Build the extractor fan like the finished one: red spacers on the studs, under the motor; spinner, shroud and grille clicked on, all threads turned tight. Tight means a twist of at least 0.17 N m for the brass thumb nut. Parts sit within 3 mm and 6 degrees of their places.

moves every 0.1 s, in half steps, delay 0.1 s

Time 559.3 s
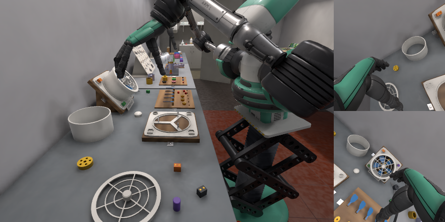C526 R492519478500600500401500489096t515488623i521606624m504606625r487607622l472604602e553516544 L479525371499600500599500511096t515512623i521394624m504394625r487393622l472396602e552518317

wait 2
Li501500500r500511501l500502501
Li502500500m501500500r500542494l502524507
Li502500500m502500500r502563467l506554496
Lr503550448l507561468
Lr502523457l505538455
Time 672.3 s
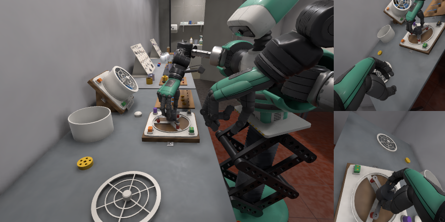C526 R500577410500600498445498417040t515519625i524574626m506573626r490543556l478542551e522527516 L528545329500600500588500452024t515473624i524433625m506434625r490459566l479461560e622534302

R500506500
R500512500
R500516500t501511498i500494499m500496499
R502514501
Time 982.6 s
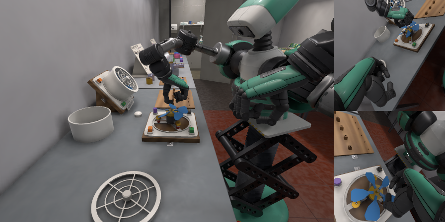C526 R503565406497600498586503551004t517533607i518561608m506543574r490540565l479539559e518512465 L543545330500600500587500451004t517467606i518440608m507457574r490460566l479461560e629546306

hold
hold
hold
R502500501
Rt500499501i500501502m500500501
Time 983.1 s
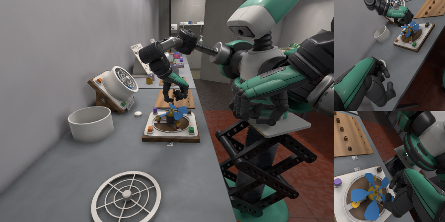C526 R503565406497600499586503551004t517533607i518561608m506544574r491540565l479539559e518511465 L543546330500600500587500451004t517467606i518440608m507457574r490460566l479461560e629546306

Rt501493508i498510511m499501512
Rt501479517i500526518m498510532
Rt501466516i504538513m498539546
Rt498466508i504532504m498558537
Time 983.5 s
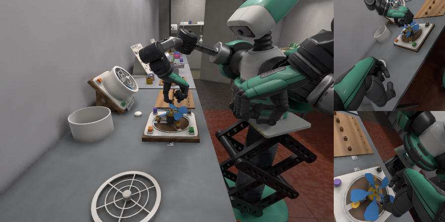C526 R503565406497600499586503551019t518525616i516573620m506544589r491540565l479539559e518511465 L543546330500600500587500451004t517467606i518440608m507457574r490460566l479461560e629546306

Rt497477500i506516499m502546517
Rt497488498i504506499m502527503
Rm502511500
hold
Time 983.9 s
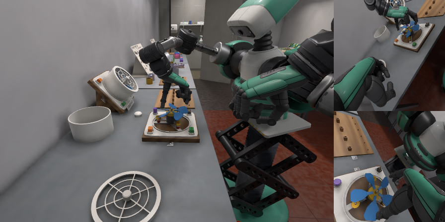C526 R503565406497600499586503551096t516490624i523605625m506601626r491540565l479539559e518511465 L543546330500600500587500451004t517467606i518440608m507457574r490460566l479461560e629546306

hold
R497482503i500498500
R491468507500504500500t500505502i500497501m500497500l500500499
R485470511500522500500t500502500i500499500m500498499l500500501
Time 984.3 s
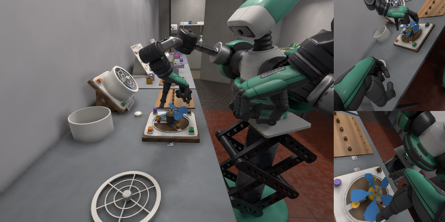C526 R503564406497600499586503551096t515488623i524603625m506606626r491540565l479539559e518511465 L543546330500600500587500451004t517467606i518440608m507457574r490460566l479461560e629546306

R481482514500542500500t500504501i500499499m500496499e498494527
R475494518500556500500t500504500i500499499m500496499l500500501e496494537
R469502522501562498500t500506501i500501499m500494500
R466508525501564498500i500503498m500494500
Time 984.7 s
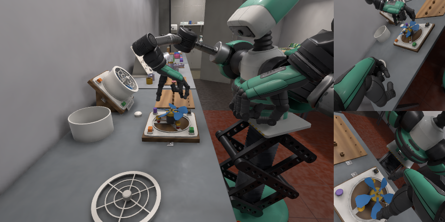C526 R499559409497600499596503528091t515493624i523596627m506602625r491540566l478539560e518510470 L543546330500600500587500451004t517467606i518440608m507457574r490460566l479461560e629546306

R466510525498564499500t500504500i500501498m500494501
R466508525498564499500t500502500i501505498m500499500e490524565
R468508526499562497500t500506501i500504499m500498501r500500498l501500498
R466508525501562498500t500503500i500502499m500497500r500500501l501500500
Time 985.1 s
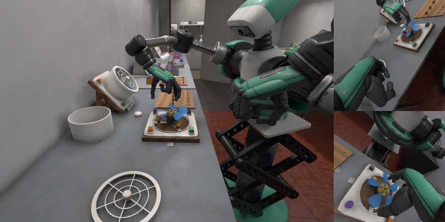C526 R492561414497600501598503482082t515499625i523596626m506595625r491540566l478539560e516513481 L543546330500600500587500451004t517467606i518440608m507457574r490460566l479461560e629546306

R466508525500562500500t500503500i500493500m500495500
R468508526500564500500i500491499e505518567
R468510526498564499500t500502500i500501500r499500500l500500499e508524570
R466510525498564499500t500507500i500501500m500496500r499500497l500500497
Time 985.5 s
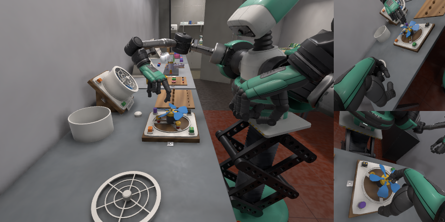C526 R486563419499600502580502441075t515502625i523593626m506591625r491540566l479539560e516516494 L543546330500600500587500451004t517467606i518440608m507457574r490460566l479461560e629546306

R466508525498562499500t500503500i500496500m500495500r499500500l500499500
R466506525500562500500t500503500i500492500r500500501l500500501
R466508525500562500500t500501500i500501500r500500501l500500501e523488550
R466510525498564499500t500507500i500501500m500496500r500501497l500501498
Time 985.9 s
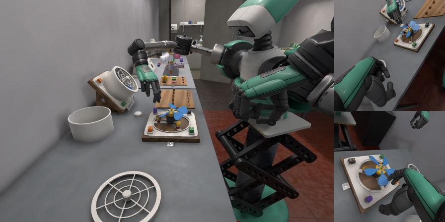C526 R479565425500600502546501411067t515507625i523590626m506587625r490540566l479539559e519518506 L543546330500600500587500451004t517467606i518440608m507457574r490460566l479461560e629546306

R468510526497564501500t500502500i500497500r501500500l501500500
R468510526500564500500t500502500i500491500r500500501l500500501
R468508526500562500500t500501500i500500499m500498500r500500501l500500501e527482535
R466510525500562500500t500500499i500501500m500498500r500500501e525476528
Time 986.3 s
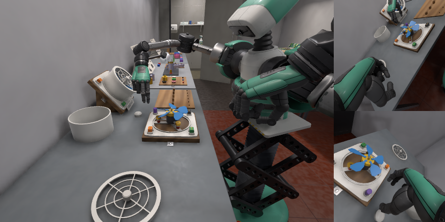C526 R472568430500600501501501400060t515510625i523587626m506583625r490540565l479539559e524516515 L543546330500600500587500451004t517467606i518440608m507457574r490460566l479461560e629546306

R469510524499564502500t500503500i500497500m500496500e524470521
R472512521499564502500t500504500i500495500e523466514
R475516520498562499500t500504500i500492500m500496500e518464503
R477522519498556499500t500503500i500496500e510472496
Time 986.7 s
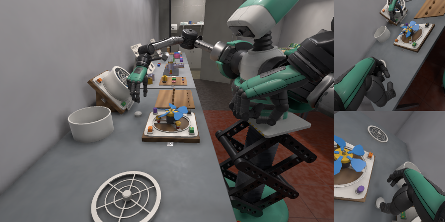C526 R465570435500600500457500410054t515513625i523584626m506580625r490540566l478539559e529510520 L543545330500600500587500451004t517467606i518440608m507457574r490460566l479461560e629546306

R479526515500548500500i500495500e506488500
R482538512500530500500t500502500i500499500m500498500r500500499e494518504
R485552511t500507499i500497499m500497499r500500497l501500498e486534503
R491554507t500501500i500499500m500501500r499500500l501500500e487532501
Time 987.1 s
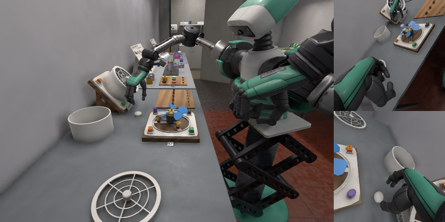C526 R461575438500600500430500428047t515516625i523579626m506577625r490540566l478539559e530508520 L543546330500600500587500451004t517467606i518440608m507457574r490460566l479461560e629546306

R497542503r500500501l500500501e491516496
R500524500e498504499
Rt500498500e500500500
hold
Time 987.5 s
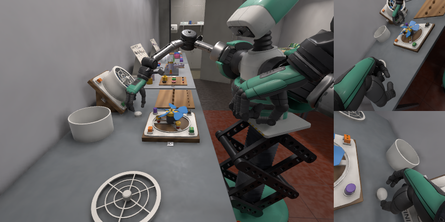C526 R460584439500600500430500429045t515517625i523578626m506578625r490540566l479539560e528512520 L543546330500600500587500451004t517467606i518440608m507457574r490460566l479461560e629546306

hold
hold
hold
R500516500500498500500
R499532497
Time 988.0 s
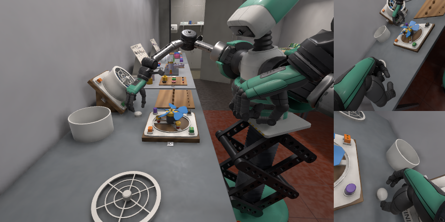C526 R460584439500600500430500429047t515516624i523578626m506578625r490540566l478539560e528512520 L543546330500600500587500451004t517467606i518440608m507457574r490460566l479461560e629546306

R498540499502498501500
R500534500t500503500i500497500m500497500
R500520500t500505500i500495500m500495500e495514502
Rt500505500i500495500
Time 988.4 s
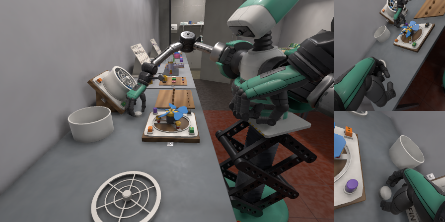C526 R459591439500600501431500428046t515517624i523577626m506577625r490540566l478539560e526515519 L543546330500600500587500451004t517467606i518440608m507457574r490460566l479461560e629546306

R500500500t500505500i500494500m500495500
Rt500504500m500496500
Rt500505499i500497499m500497499l500500499
Rt501513497i500494498m500495498r500500497l500500498
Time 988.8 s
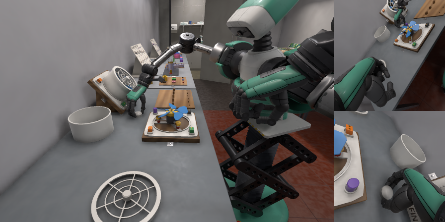C526 R459592439500600500431500428034t515522625i523570626m506571625r490540566l478539560e526516519 L543546330500600500587500451004t517467606i518440608m507457574r490460566l479461560e629547305

Rt502520495i499490498m500491497l501500497
R500498500t502520494i499489497m500491497r500500497
R500490500t501520494i499488497m500490497r500500497l501501497
R500480500t501518495m500491497
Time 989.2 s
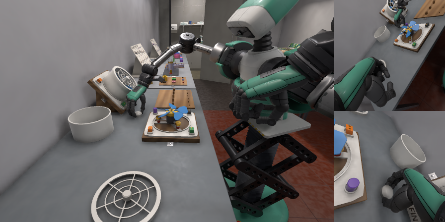C526 R460592439500600500431500428029t515525624i524570625m506569624r490540563l479539557e526516519 L543546330500600500587500451004t517467606i518440608m507457574r490460566l479461560e629547305

R500474500t501510498i499493499m500495499r500500497l500500498
R502472501t501509498r500500497l500500498
R500470500t501508498i499495499m500496499l500500498
R500470500t501506499m500497499r500501497l500501498
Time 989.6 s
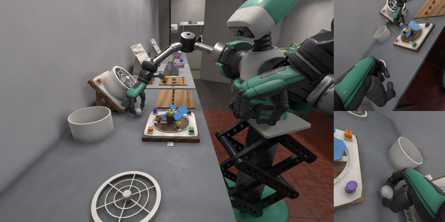C526 R460588439500600500431500428029t515525624i524569625m506569625r491540560l479540554e527515520 L543546330500600500587500451004t517467606i518440608m507457574r490460566l479461560e629547305

R500480500t501505499i499496499l500501498
Rm500498499r499501499
Rt501506499r499502500
Rt501507499m500498500
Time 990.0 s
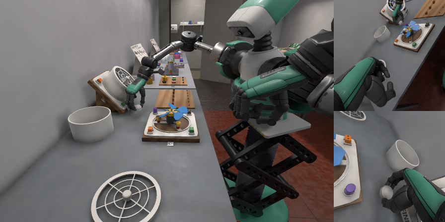C526 R460584439500600500431500428030t515524624i524569625m506569625r490541557l478541552e528514520 L543546330500600500587500451004t517467606i518440608m507457574r490460566l479461560e629547305

Rt501509499i499495499m500497500r500501500
Rr500501499
R506490496500498500500m500497499
R518474488500494500500t501506499i500496499m500498499
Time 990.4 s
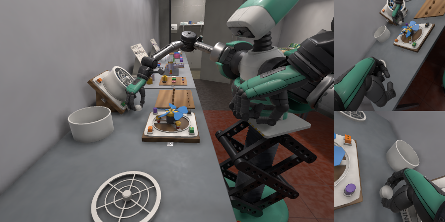C526 R460584439500600500431500428030t515524624i523569625m506569625r490543557l478541552e528514520 L543546330500600500587500451004t517467606i518440608m507457574r490460566l479461560e629547305

R537462474500488500500t501504499i500497499m500499499r500500501l500500501e509482504
R560460460500482500500r500499502l500500502e509476499
R575458449500478500500t501504499i499497500m500499500r500499502e508476497
R582460443500474500500t501506499m500498500r500499502l501499502e506480496
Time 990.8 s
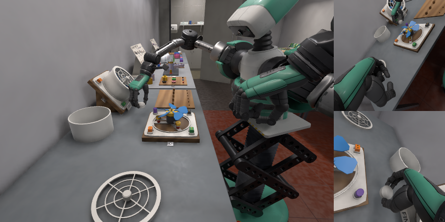C526 R466577434500600500436500423031t516523624i524569625m506569625r490543558l478541552e529511521 L543545330500600500587500451004t517467606i518440608m507457574r490460566l479461560e629546306

R582460443500474500500t501509498i499494499m500496499r500499500l501500500e505480493
R584460444500474500500t501510498r500500498l500500499e503478488
R584460444501474498500l500501498e500480485
R582458443499474497500t500508499r500501498e498480480
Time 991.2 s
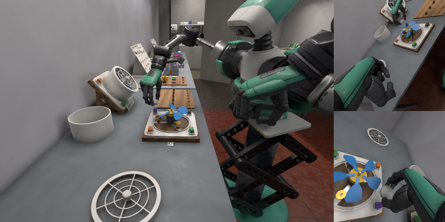C526 R483569422499600500452500413030t516524624i524569625m506569625r490542559l479541553e530507519 L543546330500600500587500451004t517467606i518440608m507457574r490460566l479461560e629546306

R573472450499478497500l500501499
R555488462500482500500
R533506477500488500500t501507499i500496500m500498500
R515522489t501505499i500497500m500499500r500500501l501499501
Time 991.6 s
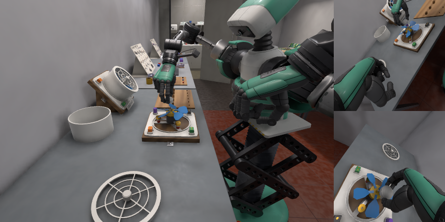C526 R498563412499600500466500406030t515524624i524569625m506569625r490542557l478542551e529503515 L543546330500600500587500451004t517467606i518440608m507457574r490460566l479461560e629546306

R503524497t500504499r500499502l501499502
Rt500503499i499497499r500499503l501499503
Rt500502500m500499500r500499503l500499503
Ri499498499r500499503l500499503
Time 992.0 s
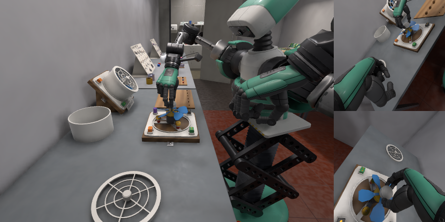C526 R500566410500600500468500405031t515523624i524569626m506569625r490542559l479541553e528504514 L543546330500600500587500451004t517467606i518440608m507457574r490460566l479461560e629546306

hold
R500502500r500500502
R498504499i500498500
R499506497l501500501
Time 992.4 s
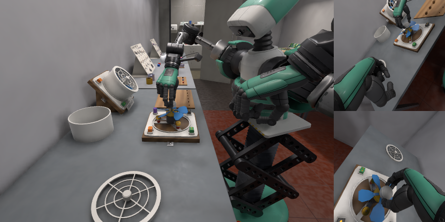C526 R500566410500600500468500405032t515523625i523569625m506569625r490541562l478540556e528504514 L543546330500600500587500451004t517467606i518440608m507457574r490460566l479461560e629546306

hold
Rr500500501
Rt500502500m500500499l500500501
hold
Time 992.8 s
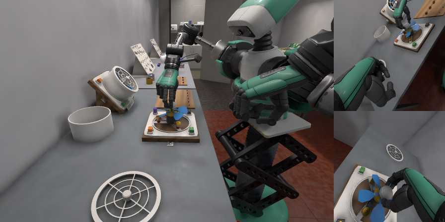C526 R500567410500600500468500405032t515523625i524569626m506569626r490541563l479540557e528504514 L543546330500600500587500451004t517467606i518440608m507457574r490460566l479461560e629546306

R499504502i500499500r500499501
R499512502
R502518501
R502520501t500502499
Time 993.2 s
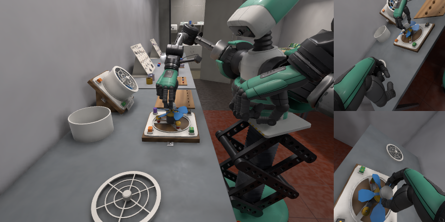C526 R500568410500600500468500405032t515523625i524570626m506569625r490540564l479540558e528505514 L543546330500600500587500451004t517467606i518440608m507457574r490460566l479461560e629546306

R500516500
R500508500
Rt500503499i500497499m500499500
R500500500t501508499i499495499m500497500r500501499l500500499
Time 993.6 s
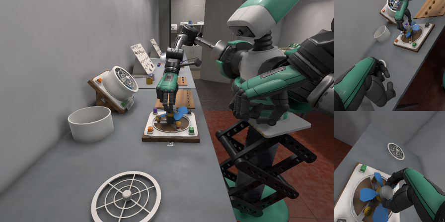C526 R500571410500600500468500405032t515523624i524570626m506569625r490540564l479540558e527506513 L543546330500600500587500451004t517467606i518440608m507457574r490460566l479461560e629546306

Rt501511498i499494498m500495499r500500497l500500498
Rt501513497i499493498m500494498
Rt501509498i499495499m500497499r500500498
Rt500503500i500499500m500499500r500500501l500500501
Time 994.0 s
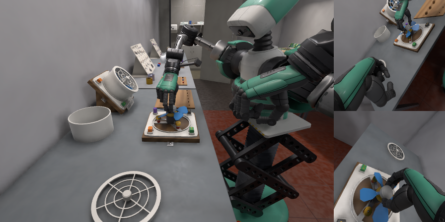C526 R500571410500600500468500405030t515524624i524569625m506568625r490540562l478540556e527506513 L543546330500600500587500451004t517467606i518440608m507457574r490460566l479461560e629546306

Rt500499500i500501500m500501500
Rt500498500i500501500m500502500r500500502
Rt500498500i500502500m500503500
Rt500498500i500502500m500503500
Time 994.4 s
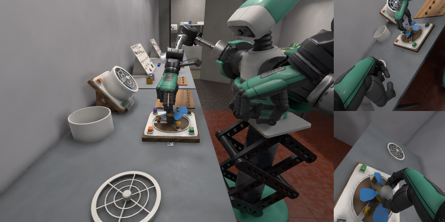C526 R500571410500600500468500405033t515522624i524570625m506569625r490540563l478540557e527506513 L543546330500600500587500451004t517467606i518440608m507457574r490460566l479461560e629546306

Ri500502500
Ri500502500r500500501l500500501
Rm500501500r500500502
Rl500500501
Rl501500501
Rl501499501
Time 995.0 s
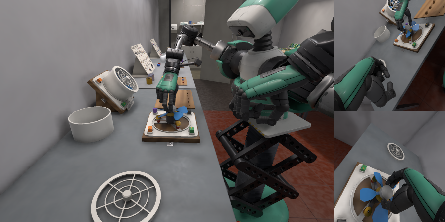C526 R500571410500600500468500405038t515521624i524574626m506573625r490540566l479540559e527506513 L543546330500600500587500451004t517467606i518440608m507457574r490460566l479461560e629546306

R500498500
R500488500e504490500
R501476503t500502500i500497500m500498500
R502478501t500507499i500496499
R502488501t500502500i500498500
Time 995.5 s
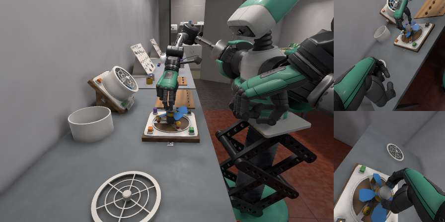C526 R500568410500600500468500405036t515521624i524572625m506572625r491540566l479539559e528504514 L543546330500600500587500451004t517467606i518440608m507457574r490460566l479461560e629546306

R500494500t500502500i500499500
R500494500t501512497i499494499m500494498r499500498l500501499
R500494500t500501500i500498500m500499500r500500501l500500501
Rt500502501i500496501m500497501r500500501l500500501
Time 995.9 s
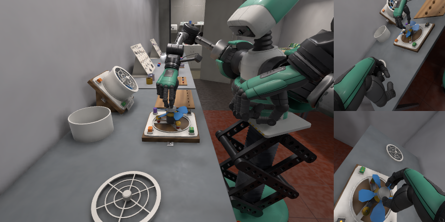C526 R500567410500600500468500405023t516530623i523567625m506568624r490540565l479539559e528504514 L543546330500600500587500451004t517467606i518440608m507457574r490460566l479461560e629546306

Ri500498501m500498502
Rt500502501i500495500m500496501
Rt500504500i500495500m500495500
Rt500510497i500494498m500495498r500500499l500500499
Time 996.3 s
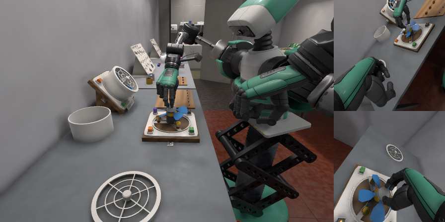C526 R500567410500600500468500405020t515529625i524564626m506565626r490540566l479539560e528504514 L543546330500600500587500451004t517467606i518440608m507457574r490460566l479461560e629546306

Rt502521493i499489497m500490496r500500497l500500497
Rt500503499i500498499m500498499r499500500l501500500
Rt501509497i499495499m500495498r500500499l500500499
Rt499492504i501503502m500501502r500500502l500500502
